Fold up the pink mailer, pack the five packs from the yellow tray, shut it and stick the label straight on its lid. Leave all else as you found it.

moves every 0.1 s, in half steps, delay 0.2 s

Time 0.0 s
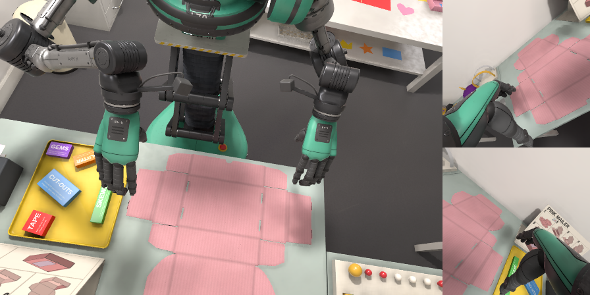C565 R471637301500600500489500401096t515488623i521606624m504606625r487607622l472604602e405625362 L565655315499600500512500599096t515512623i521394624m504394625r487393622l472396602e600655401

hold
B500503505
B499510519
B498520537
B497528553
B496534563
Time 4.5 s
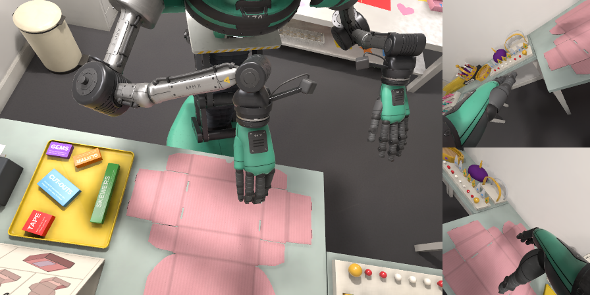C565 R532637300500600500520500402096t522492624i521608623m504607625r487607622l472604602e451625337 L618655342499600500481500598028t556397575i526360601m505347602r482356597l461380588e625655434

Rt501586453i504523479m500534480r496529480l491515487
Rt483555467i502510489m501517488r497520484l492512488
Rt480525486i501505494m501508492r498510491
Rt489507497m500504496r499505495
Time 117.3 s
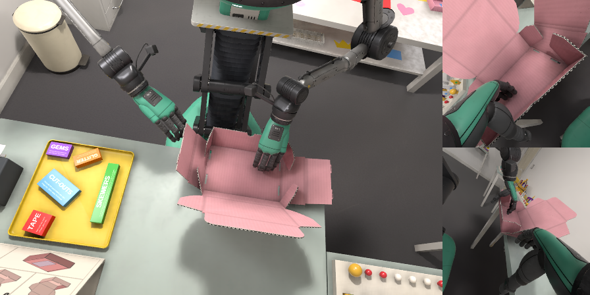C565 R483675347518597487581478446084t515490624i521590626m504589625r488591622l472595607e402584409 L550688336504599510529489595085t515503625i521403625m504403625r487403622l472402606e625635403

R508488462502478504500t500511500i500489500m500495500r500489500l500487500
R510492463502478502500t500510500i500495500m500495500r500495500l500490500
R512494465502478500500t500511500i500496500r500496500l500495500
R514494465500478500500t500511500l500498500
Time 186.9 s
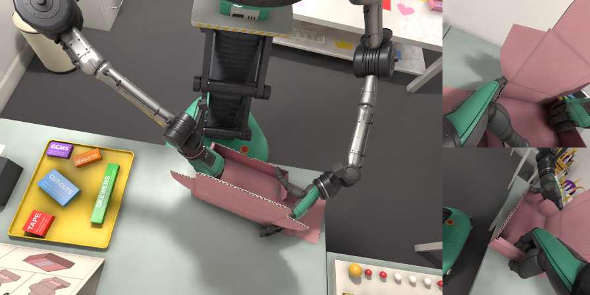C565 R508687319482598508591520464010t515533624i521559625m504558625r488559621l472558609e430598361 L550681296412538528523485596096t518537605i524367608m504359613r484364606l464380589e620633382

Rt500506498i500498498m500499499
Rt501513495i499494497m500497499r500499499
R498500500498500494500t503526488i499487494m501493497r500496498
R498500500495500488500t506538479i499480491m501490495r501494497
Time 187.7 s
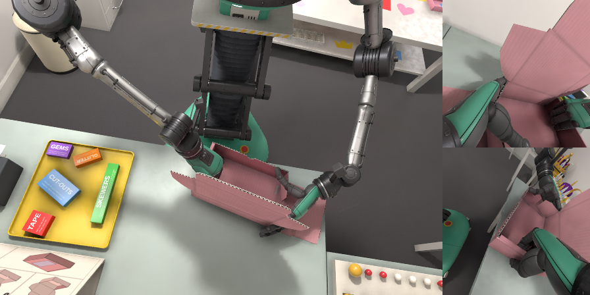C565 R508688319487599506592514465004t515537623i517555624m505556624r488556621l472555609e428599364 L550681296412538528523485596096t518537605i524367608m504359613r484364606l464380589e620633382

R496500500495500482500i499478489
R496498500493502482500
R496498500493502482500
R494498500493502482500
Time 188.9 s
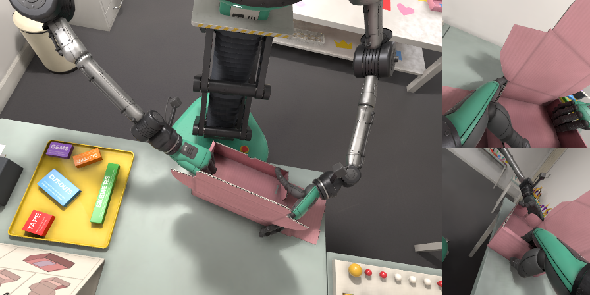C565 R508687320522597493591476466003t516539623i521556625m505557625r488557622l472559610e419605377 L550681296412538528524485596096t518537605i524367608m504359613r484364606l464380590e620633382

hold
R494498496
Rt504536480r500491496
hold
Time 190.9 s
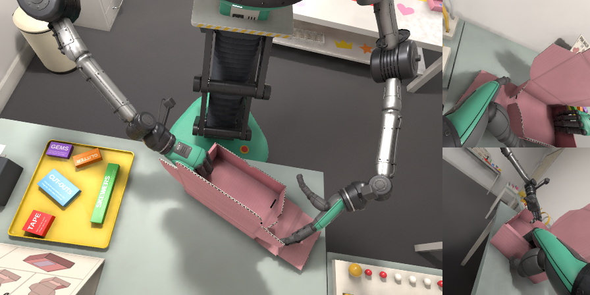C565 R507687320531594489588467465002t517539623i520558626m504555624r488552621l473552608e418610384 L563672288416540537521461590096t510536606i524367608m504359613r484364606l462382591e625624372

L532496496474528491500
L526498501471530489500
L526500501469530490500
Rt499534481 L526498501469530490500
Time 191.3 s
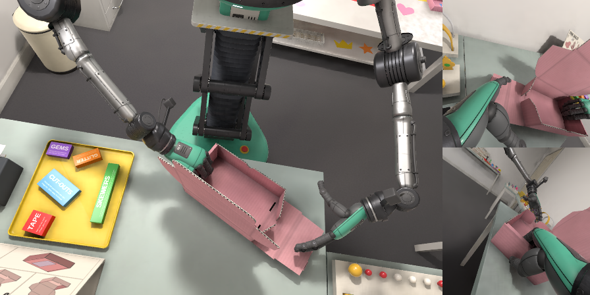C565 R507687319532594488588466465002t517539622i520558626m504555624r488552620l473551608e418610384 L573671285425549543534473590096t510536606i524367608m504359613r484364606l461382592e624621367

L526498501471530489500
L526498501471530489500
L526498503472530491500
Rt498533482 L526498503472530491500
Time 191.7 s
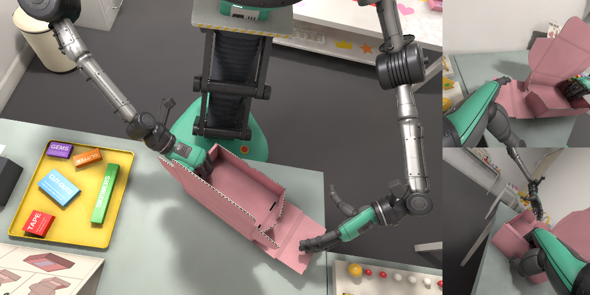C565 R507687319532594488588466465002t517539622i520558626m504555624r488552620l473551608e418610384 L579671285438564546552489585096t510536606i524367608m504359613r484364606l461382592e623619363

L526498503471530489500
Rl499500500 L526498503471530489500
L526498503471530489500
L526498503472530491500e510484494
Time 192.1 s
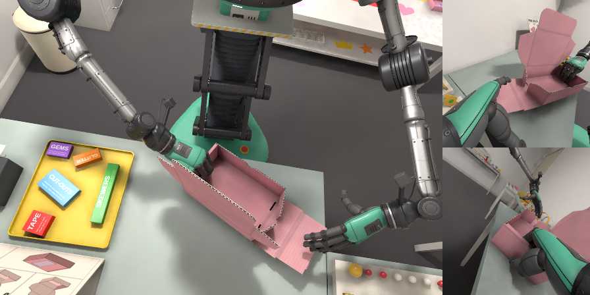C565 R507687319532594488588466465002t517539623i520558626m504555624r488552620l473551608e418610384 L585671285453577543568501573096t510536606i524367608m504359613r484364606l461382592e622616361

Rt497533482l501501501 L526500505472530491500e510486498
L528500505471528489500
L526498505471528489500
L526498505471530489500
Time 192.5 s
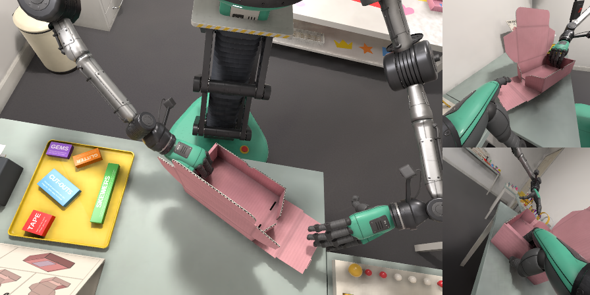C565 R507687320532594488588466465002t517539623i520558626m504555624r488552620l472552608e418610384 L591672286467588535583509555096t510536606i524367608m504359613r484364606l461382592e624614360

L526500505474530491500
L526500505474530491500
L526500505472530491500
Rt496533483i499473486 L526500505471530489500
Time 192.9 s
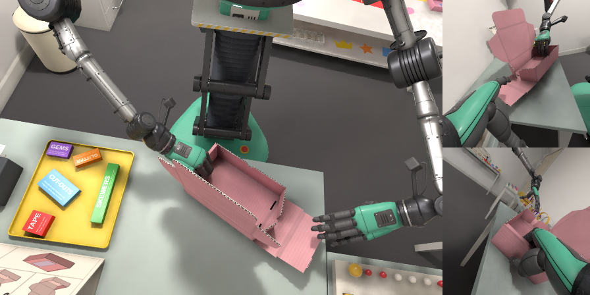C565 R507687320532594488588466465002t517539623i520558626m504555624r488552621l473552609e418610384 L597672286479595522593512534096t510536606i524367608m504359613r484364606l461382592e626613361

L526500505474528491500
L522500505478522493500
Rt496534481i497475487 L514500503484516495500
L508500502
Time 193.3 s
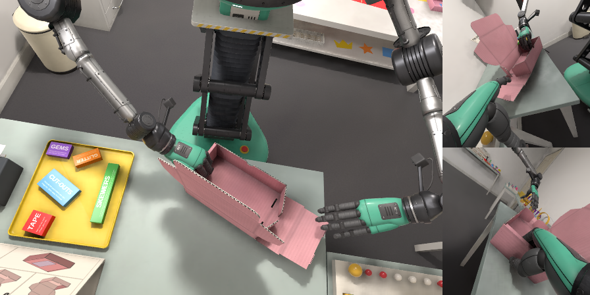C565 R507687320532594488588466465002t517539623i522557626m504555624r488553621l473553609e418610384 L603672286489599506599510512096t510536606i524367608m504359613r484364606l461382592e629612363

hold
Ri497476488l500499499 L500500500500500500500
hold
Lt505498503i497516510m500524511r504524513l510501501
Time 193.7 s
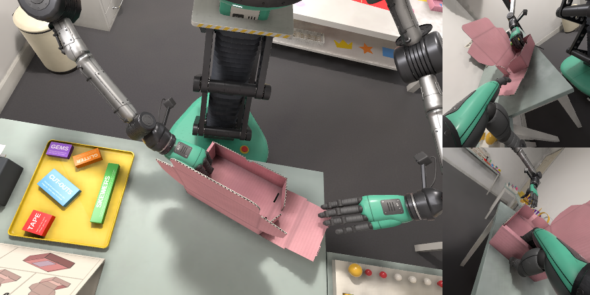C565 R507687320532594488588466465003t517538623i523557625m504555624r488553621l473553609e418610384 L605672286492600499600508504096t510536606i524367608m504359613r484364606l461382592e631612365

R498500494500494500500i498474487l501499500 L496500504t505492508i497522514m500542513r504529516l511506506
R497500488500490500500 L492500506500502498500t504489510i498522514m500541510r503528512l508511509
R495500484500486500500 L488500507t501490508i499516508m500523502r501517504l503511508
R495500486500486500500i497475487 L482498509500504496500t500492505i500514505m500510500r500512501l501510507
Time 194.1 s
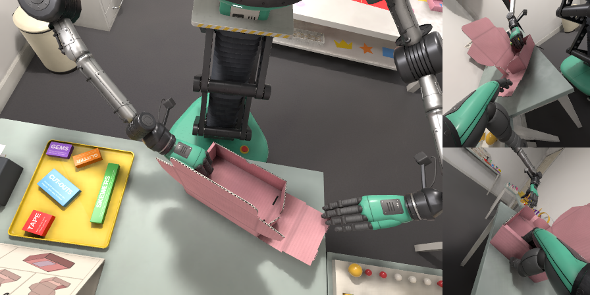C565 R507687319532594489588466466002t516539623i521557625m504555624r488553621l473553609e419610384 L605672286492600499600508504096t514533609i522380617m504382623r487383617l469384593e631612365

R495502484500486500500 L481500511500504496500t500494503i500512503m500509500r500511500l500509506
R497502484500486500500 L479500513500504494500t500495503i500508501m500512500r500513500l500508504
R497502482500486500500 L477500515502504494500t500495503i500510500m500512500r500512500l500506503
R497502482500484500500 L475500513500504494500i500510500m500512500r500512500
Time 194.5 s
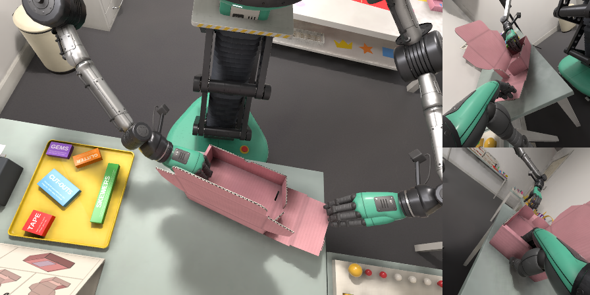C565 R506687316532594492591467475002t516538623i522557626m504555624r488553621l473553609e421612382 L601672288494600499600506501096t515522618i521400625m504407625r488403621l472397603e632612366

R497502482500484500500 L475500513500504494500t500499500i500511500m500512500r500512500
R497502482500486500500 L475500513500504494500t500497502i500511500m500512500r500512500l500502501
R497502482500486500500e521500475 L473500515500504496500t500492504i500510500m500512500r500512500l500507503
R499502482500486498500 L473500515500504496500t500488504i500511500m500512500r500512500
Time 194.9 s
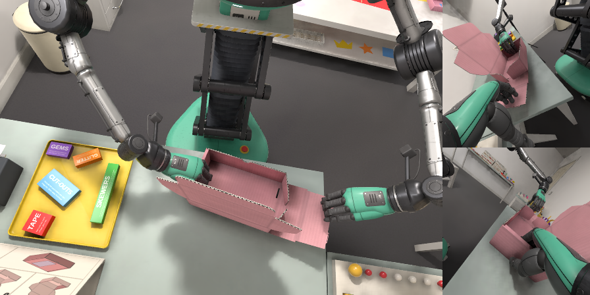C565 R505687313533594496593467485002t516538623i522557626m504555624r488553621l473553609e425614378 L597672291499600499600501498084t515517621i521413626m504423625r488419621l472403606e633613368

R499502482500486500500 L475500513500506494500t500487503i500512500m500512500r500512500l500509502
R499502482500486500500 L475500513502506494500t500487501i500513500m500506500r500512500l500511501e504496500
R499502482500484500500 L477500513502504494500t500490500i500513500m500505500r500505500l500511500
R499502482500484500500l502498499 L479500511500502496500t500491499i500512499r500505500l500510500
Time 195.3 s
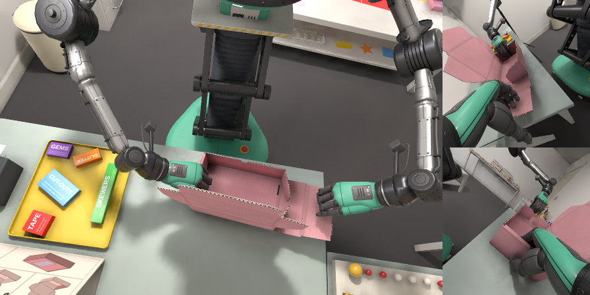C565 R505687309534594499594466494002t516538623i522557626m504555624r488553621l473553609e429614373 L591672294502600499600498495058t515505625i521427626m504438626r488434622l472411609e633614369

R501502482500486500500 L482500509500504496500t500491499i500507499r500502500l500511500
R501502482500486500500 L484500509t500489500i500504500l500511500
R501502482500486500500 L488500507500502498500t500487500l500511500
R501502484500488500500 L492500504t500485500i500501500l500511500
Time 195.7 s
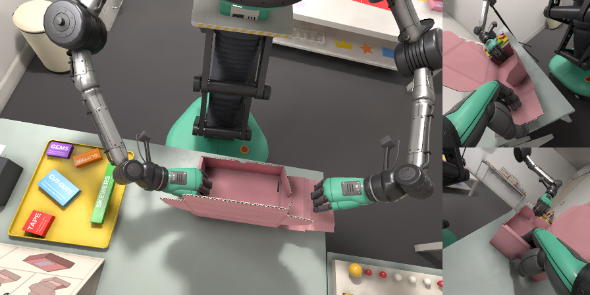C565 R505687306533594503594467504002t516538623i522557626m504555624r488553621l474553609e435615368 L587673297506600499600494492035t515492624i521442625m504443626r488442622l472425610e634613369

R502502490500492500500l500499499 L494500502t500494500i500501500m500501500r500501500l500506500
Lt501486498i499506498m500504498r500507500l500508500
Lt502471492i499514494m500508496l500508500
Lt504456484i499521490m500511494
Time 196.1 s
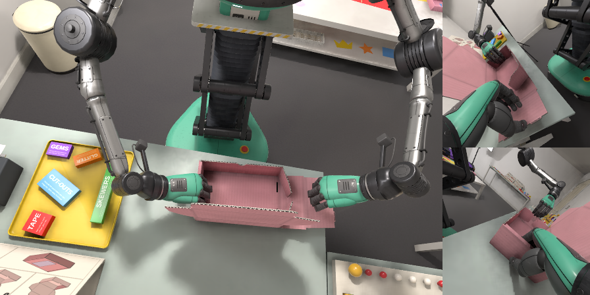C565 R505687303533594505594467512002t516538623i522557626m504555624r488552621l474552609e440615364 L586673298507600499599493492025t515484625i521443625m504443626r488443622l472439610e634613370

Lt505459482m500508496r500495500l500500499
Lt504473486m500504498l500495499
Lt501510505i502491503m500490504
Lt501506505
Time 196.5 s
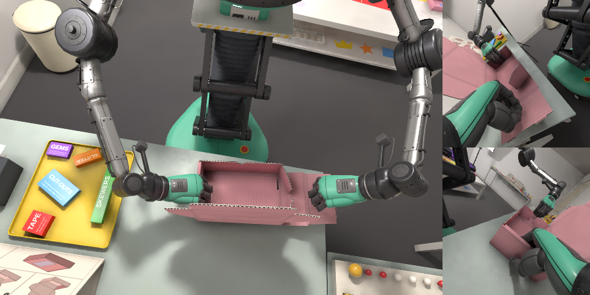C565 R505687303533594506593467512002t516538623i522557626m504555624r488553621l474553608e441615363 L585673298507600499599493491000t514459619i519452622m504453621r488448622l472446609e634613370

R502502500502500506500 Lt501504504i501496502m500493503
R502502500502500510500 Lt502485495i500507497m500503499
R502502500501500514500 Lt500499501i500499501m500499501
R500502500501502514500 Li500497501
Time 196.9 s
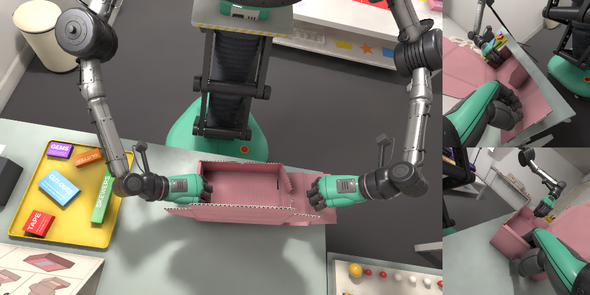C565 R505687303532595506594468512002t516538623i522557626m504555624r488553621l474553608e441614363 L585673298507600499599493491005t515464624i521444625m504444625r488443622l472441609e634613370

R500502500501502514500 Li500496501
R498502500503500514500 Lm500499500
R500502500503500514500
R500502500503500512500i497474486l501500500
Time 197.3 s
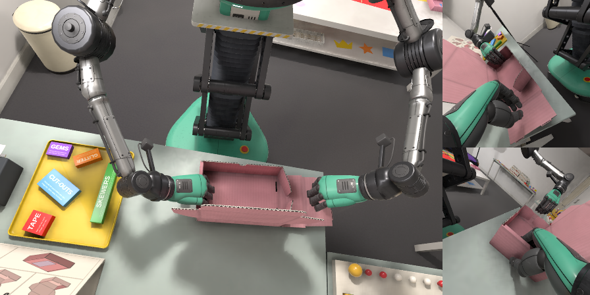C565 R505687303522597507597477512002t516538623i522557626m504555624r488553621l474553608e440612362 L585673298507600499599493491004t515463624i521444625m504443625r488443622l472441609e634613370

R500502500501502512500
R500502500500502510500
R500504500500500506500l498501500
hold
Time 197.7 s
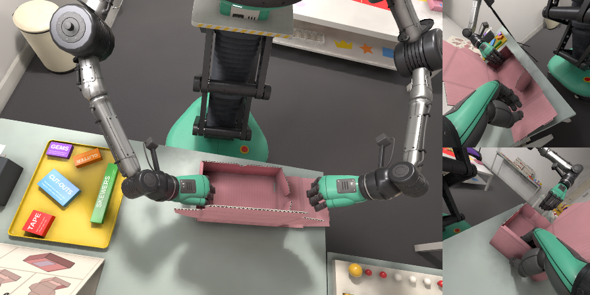C565 R505687303513599508598486511003t516538623i522557625m504555624r488553621l474553608e440610360 L585673298507600499599493491005t515463625i521443625m504443625r488443622l472441609e634613370

hold
Rt497522490i498484493m500494497r500497498l501500500
R498502500t499504499i500497499m500499500r500499500e500494496
Rt500499500i501501500m500501500r500501500l501500500
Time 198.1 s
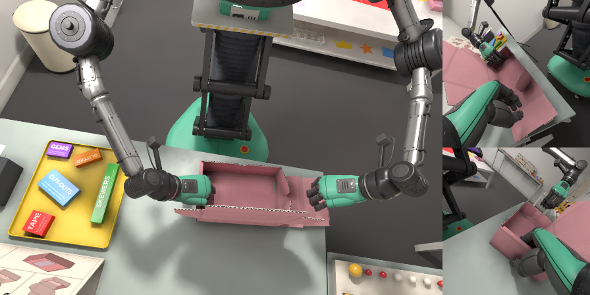C565 R505688303511599508599488511003t516538623i522556625m504555624r488553621l473554608e441610360 L585673298507600499599493491005t515463625i521443625m504443625r488443622l472441609e634613370

Rt500499500i501501500m500501500r500502500l500501500
Rt500499500i500502500m500502500r500502500l500503500
Rt499498500i500502500m500502500r500503500l500503500
Rt499492500i500507500m500508500r500510500l500508500
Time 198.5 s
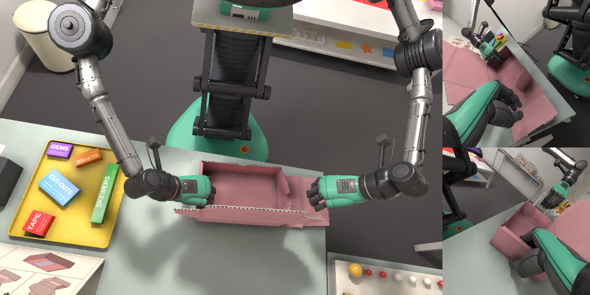C565 R505688303511599508599488511007t516536624i522559626m504557624r488554621l474554608e441609359 L585673298507600499599493491005t515463625i521443625m504443625r488443622l472441609e634613370

Rt499491500i500509499m500510500r500510501l500509501
Ri499506500m500508501r500509501l499509501
Rt500497501r500505501l499508501
Rl499505500
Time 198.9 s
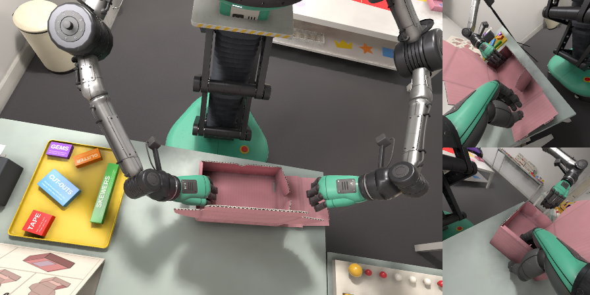C565 R505688303511599508599488511023t515528624i522567625m504565624r488564621l474564609e441609360 L585673298507600499599493491005t515463625i521443625m504443625r488443622l472441609e634613370

hold
R500490500500502502500 L498502502
R502470500498508506500 L492508508500498500500
R502448502494512508500 L489514517500496500500
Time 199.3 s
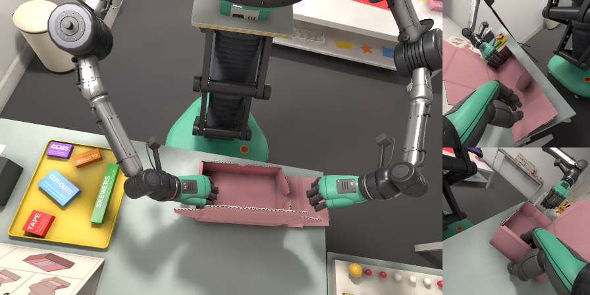C565 R505688303511599508599488511026t515526625i521568626m504567625r488568622l473570609e441609360 L585673298507600499599493491005t515463625i521443625m504443625r488443622l472441609e634613370

R502434502493516510500 L487518519500494500500
R500430504493516510500 L489514517500494500500
R498434504493516512500e464450504
R494448504495512514500 L498502502
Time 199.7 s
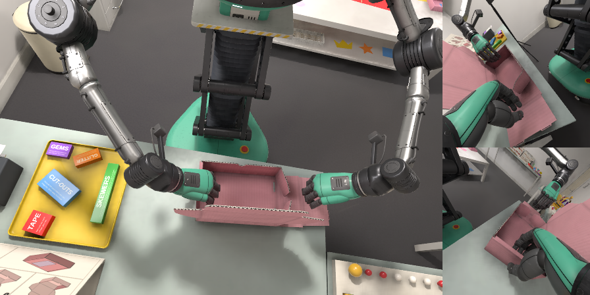C565 R505677303505600504600495502026t515526625i521568626m504567625r488568622l473570609e434604361 L583676301507600499600493494005t515463625i521443625m504443625r488443622l472441609e634614372

R488468505499506516500
R482492509501502516500
R486510507501500512500
R492518504500500508500
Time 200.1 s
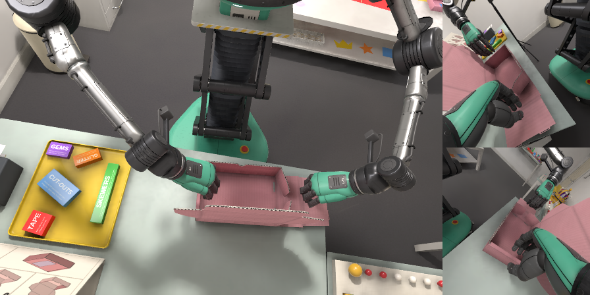C565 R503668304494600501600506495026t515526625i521568626m504567625r488568622l473570609e428595361 L582676301507600499600493495005t515463625i521443625m504443625r488443622l472441609e635615372

R498522502
R502520500
R502520500
R500522500m500503502
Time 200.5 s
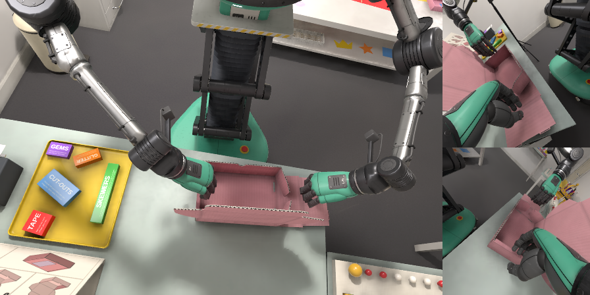C565 R501671305490599501599510495025t515526625i521567625m504566624r488568622l473570609e429595361 L582676301507600499600493495005t515463625i521443625m504443625r488443622l472441609e635615372

R496520500m500505504
Rm500508505
Rm499510506
Rm499512507
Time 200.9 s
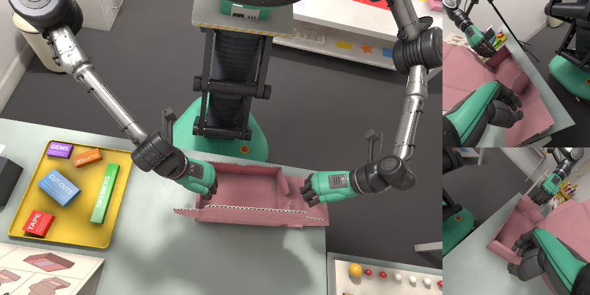C565 R502672304490600500599510495023t515526625i521567626m504561621r488568622l473570609e430596361 L583676302507600499600493495005t515463625i521443625m504443625r488443622l472441609e635615372

Rm499513507
Rm499515507
Rm499516507 L498500496
Rm499517508
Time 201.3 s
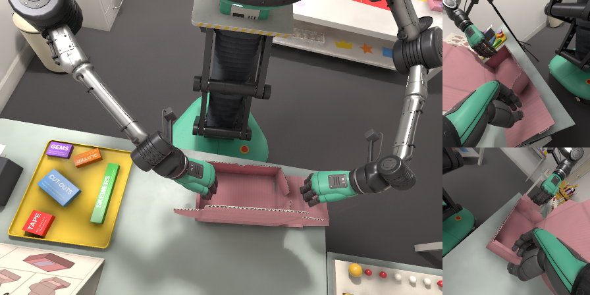C565 R502672304490600500599509495023t515526625i521567626m504561622r488568622l473570609e429596361 L583676302507600499600493495005t515463625i521443625m504443625r488443622l472441609e635615372

Rm499518508 L500500496
Rm499519508
Rm499520508
Rm499520507
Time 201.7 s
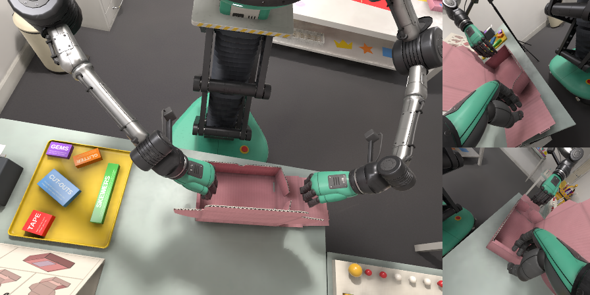C565 R502672304491600500599509495024t515526625i521567626m504563623r488568622l473570609e429596361 L582676301507600499600493495005t515463625i521443625m504443625r488443622l472441609e634615372

Rm498521507
Rm498522507
R496520502t500499500i500501500m498524507r500501500l500501500
R494504502t500493500i500507500m498531505r500507500l500507500 L498504496
